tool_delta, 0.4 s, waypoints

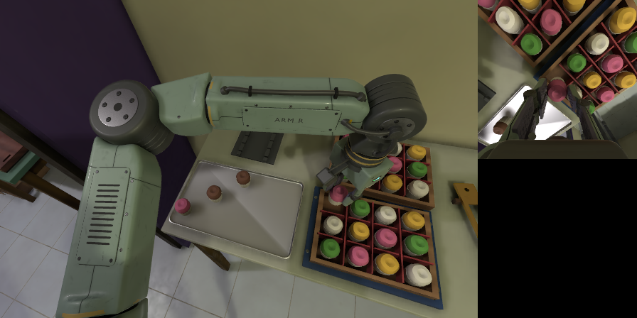R 173 482 226, -1 100 0, 45 1 -89, 37. Base. Camera 584, -10 82 56, 99 12 0

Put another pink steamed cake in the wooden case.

R503502545500501500499 B500500500
